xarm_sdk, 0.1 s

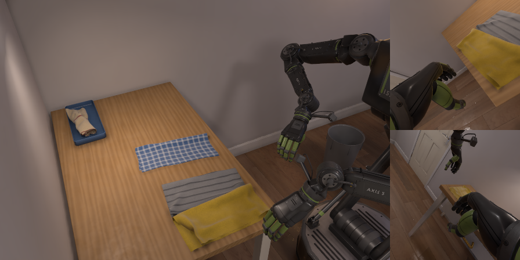R 385 -147 839, 30 17 -94, 80 48 34, 35, tips 15 22 124, 21 71 125, 4 72 125, -12 72 121, -27 74 110. L 622 96 857, -1 -7 -100, -100 10 0, 70, tips 15 -4 124, 21 -89 125, 4 -89 125, -13 -90 122, -28 -90 109. Base. Camera 1079 538 1672, -32 -73 -60, -90 42 -4
right.set_servo_cartesian([384.9, -146.8, 839.4, 159.8, 0.2, 120.9])
right.set_gripper_position(306)
right.move_thumb(15.0, 22.0, 123.9)
right.move_index(21.3, 71.5, 125.2)
right.move_middle(3.9, 71.6, 125.2)
right.move_ring(-12.1, 72.1, 121.2)
right.move_little(-27.1, 73.6, 109.5)
left.set_servo_cartesian([622.4, 95.8, 857.5, 179.8, -4.1, -95.6])
left.set_gripper_position(623)
left.move_thumb(14.8, -4.1, 124.1)
left.move_index(20.7, -89.4, 125.3)
left.move_middle(4.1, -89.4, 125.2)
left.move_ring(-12.5, -89.9, 121.9)
left.move_little(-27.5, -89.5, 108.8)
base.move(0.0, 0.0, 0.0)

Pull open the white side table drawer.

right.set_servo_cartesian([396.7, -175.7, 829.6, 155.5, 0.5, 114.3])
right.set_gripper_position(304)
right.move_thumb(15.1, 21.8, 123.9)
right.move_little(-27.2, 73.8, 109.5)
left.set_servo_cartesian([621.9, 84.2, 857.5, 179.8, -4.7, -100.9])
left.set_gripper_position(618)
left.move_thumb(15.0, -4.7, 124.1)
left.move_index(20.7, -89.6, 125.3)
left.move_middle(4.1, -89.9, 125.2)
left.move_ring(-12.5, -90.1, 121.9)
left.move_little(-27.4, -89.5, 108.8)
base.move(0.2, 0.1, 0.0)
